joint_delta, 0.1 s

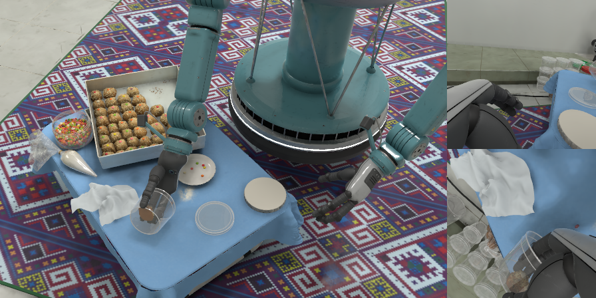R joints 30 -1 0 41 22 9 160, 596 -262 80, 100 -7 1, 1 0 -100, 31, tips 15 24 124, 21 69 125, 4 70 125. L joints 32 19 -65 43 27 28 61, 420 87 38, 3 -75 -66, -100 -4 0, 92, tips 15 7 124, 21 -100 125, 4 -100 125. Torso joints 23. Camera 1102 39 851, -67 -18 -72, -28 96 2

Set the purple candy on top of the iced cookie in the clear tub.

R500506486495501510509485t500507499i500497499m500497499 L500500500500500500500499t500500500i500500500m500500500
